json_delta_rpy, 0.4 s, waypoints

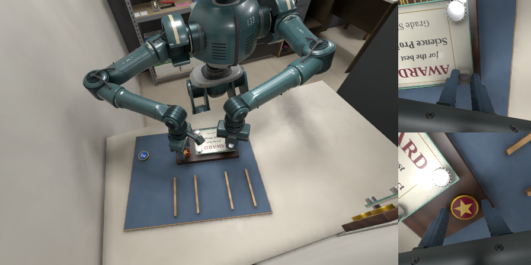R 369 -297 53, 0 0 -100, 84 -55 0, 53. L 414 -113 67, 0 0 -100, 51 86 0, 20. Base. Camera 757 -296 685, -58 10 -81, 28 96 -8

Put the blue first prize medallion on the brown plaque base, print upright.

{"right": {"position": {"x": -7.1, "y": -22.2, "z": 32.9}, "rotation": {"roll": 0.0, "pitch": 0.0, "yaw": 0.5}, "grip": 0.52}, "left": {"position": {"x": 0.1, "y": 0.0, "z": -0.2}, "rotation": {"roll": 0.0, "pitch": 0.0, "yaw": -0.1}, "grip": 0.00}, "base": {"forward": 0.1, "left": 0.1, "turn_left": 0.0}}
